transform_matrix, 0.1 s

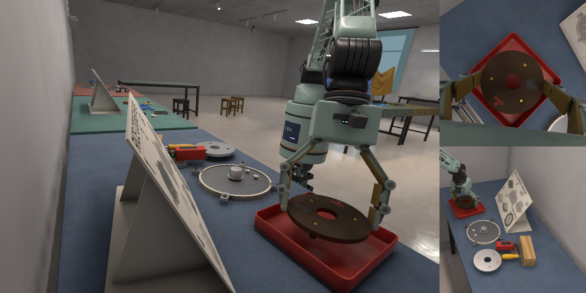R 777 738 54, 19 20 -96, 71 -71 -1, 165. Camera 1217 1007 336, -49 -82 -30, -87 49 8
matrix: 0.682 0.706 0.193 0.777 0.677 -0.709 0.199 0.738 0.278 -0.005 -0.961 0.054; gripper: 0.165

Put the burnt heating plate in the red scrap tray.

matrix: 0.679 0.706 0.201 0.778 0.676 -0.709 0.204 0.739 0.286 -0.002 -0.958 0.040; gripper: 0.148
